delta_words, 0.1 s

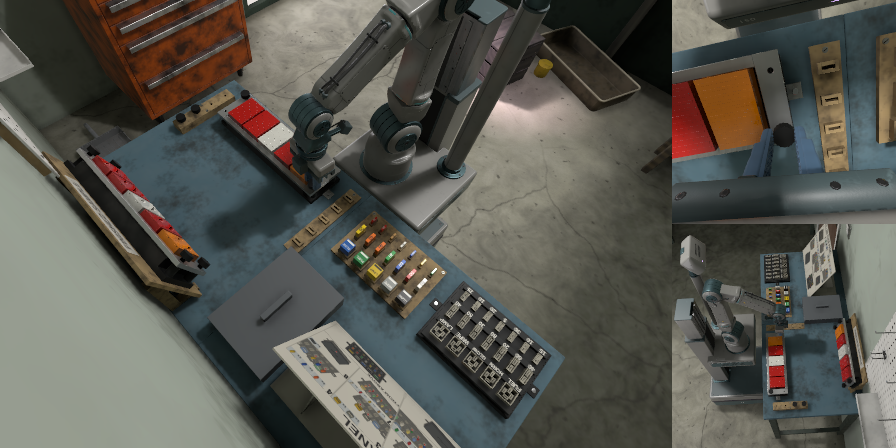R -21 794 542, 1 100 1, 63 0 -78, 23. Base. Camera 873, 4 88 47, 100 -5 0

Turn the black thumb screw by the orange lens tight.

R left 2 away 1 cw 31 close 12 B500500500
